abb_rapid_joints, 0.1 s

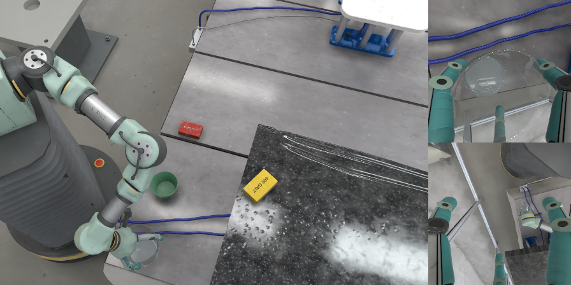R joints 135 21 -93 84 -101 137 106, 414 -90 630, 0 0 -100, 0 100 0, 142, tips 0 -82 147, 71 41 147, -71 41 147. L joints 80 30 -112 96 -149 105 119, 497 247 106, 10 42 -90, 20 88 43, 117, tips 0 68 147, 57 -33 150, -56 -32 147. Torso joints 255. Camera 830 310 1306, -41 24 -88, 48 88 2
T_ROB_R: MoveAbsJ [135.0,21.4,-92.6,83.6,-100.5,136.9,106.1], vmax, fine, tool0;
T_ROB_R: g_MoveTo 142.1;
T_ROB_R: Set_thumb [0.0,-81.8,146.7];
T_ROB_R: Set_index [70.7,40.8,146.7];
T_ROB_R: Set_middle [-70.7,40.8,146.7];
T_ROB_L: MoveAbsJ [79.5,29.6,-112.1,96.3,-149.4,104.6,119.5], vmax, fine, tool0;
T_ROB_L: g_MoveTo 116.8;
T_ROB_L: Set_thumb [0.0,68.4,147.1];
T_ROB_L: Set_index [57.2,-33.2,150.5];
T_ROB_L: Set_middle [-56.2,-31.8,146.9];
Set_torso [254.7];

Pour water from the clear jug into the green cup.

T_ROB_R: MoveAbsJ [135.1,21.5,-92.5,83.8,-100.5,136.9,106.2], vmax, fine, tool0;
T_ROB_L: MoveAbsJ [83.3,30.5,-111.9,99.4,-147.7,107.6,118.3], vmax, fine, tool0;
T_ROB_L: g_MoveTo 101.5;
T_ROB_L: Set_thumb [-1.0,37.3,148.1];
T_ROB_L: Set_index [31.2,-15.2,151.5];
T_ROB_L: Set_middle [-15.2,1.2,138.0];
